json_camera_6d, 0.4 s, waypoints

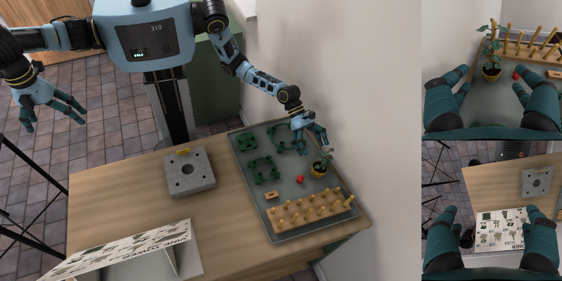R -409 -56 695, 6 58 81, 99 -16 5, 112, tips 19 -66 131, 19 66 131, -19 66 131, -19 -66 131. L 387 25 994, 40 92 -6, -90 38 -21, 77, tips 18 47 131, 19 -47 131, -19 -47 131, -19 47 131. Base. Camera 951, -6 -58 -81
{"right": {"position": [-0.409, -0.056, 0.695], "rotation": [-0.158, -0.796, 0.584, 0.986, -0.162, 0.046], "gripper": 0.112, "thumb": [0.019, -0.066, 0.131], "index": [0.019, 0.066, 0.131], "middle": [-0.019, 0.066, 0.131], "ring": [-0.019, -0.066, 0.131]}, "left": {"position": [0.387, 0.025, 0.994], "rotation": [0.172, -0.144, -0.974, -0.901, 0.377, -0.215], "gripper": 0.077, "thumb": [0.018, 0.047, 0.131], "index": [0.019, -0.047, 0.131], "middle": [-0.019, -0.047, 0.131], "ring": [-0.019, 0.047, 0.131]}, "base": [0.000, 0.000, 0.000]}

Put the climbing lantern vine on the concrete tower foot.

{"right": {"position": [-0.409, -0.057, 0.696], "rotation": [-0.158, -0.796, 0.584, 0.986, -0.163, 0.046], "gripper": 0.112, "thumb": [0.019, -0.066, 0.131], "index": [0.019, 0.066, 0.131], "middle": [-0.019, 0.066, 0.131], "ring": [-0.019, -0.066, 0.131]}, "left": {"position": [0.418, 0.096, 0.990], "rotation": [0.171, -0.150, -0.974, -0.893, 0.393, -0.217], "gripper": 0.077, "thumb": [0.018, 0.047, 0.131], "index": [0.019, -0.047, 0.131], "middle": [-0.019, -0.047, 0.131], "ring": [-0.019, 0.047, 0.131]}, "base": [0.000, 0.000, 0.000]}
